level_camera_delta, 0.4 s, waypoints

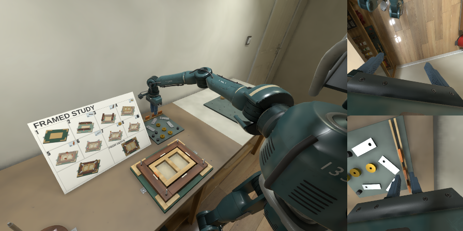R -92 574 855, 1 100 1, -67 0 74, 24. L 141 375 -98, 0 100 0, 21 0 -98, 110. Base. Camera 1432, 4 57 82, 100 -6 0

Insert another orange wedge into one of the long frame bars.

R499516500 B500500500
